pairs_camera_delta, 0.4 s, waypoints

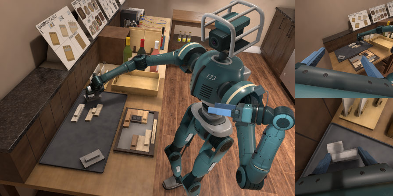R -378 -26 1515, -34 36 87, 86 -26 45, 81. L 243 35 777, -88 -13 45, 46 -9 88, 110. Base. Camera 982, 8 -79 -61

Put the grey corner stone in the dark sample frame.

R: position x=+0 y=+4 z=+3 rotation rx=+0.2 ry=+0.2 rz=-0.4 | L: position x=+0 y=+0 z=+0
